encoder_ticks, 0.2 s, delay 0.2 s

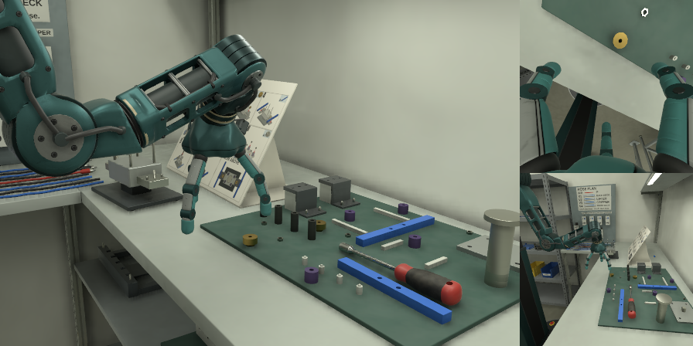R joints 1 14 99 42 -107 105, 451 62 95, 0 0 -100, -2 -100 0, 145, tips 0 -81 153, 70 40 153, -70 40 153. Torso joints 805. Base. Camera 55 -615 361, 56 79 -26, 81 -58 0
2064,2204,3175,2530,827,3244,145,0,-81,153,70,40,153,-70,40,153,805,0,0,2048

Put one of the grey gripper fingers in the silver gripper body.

2124,2280,3052,2505,921,3282,115,0,-68,153,54,32,153,-54,32,153,805,0,0,2048
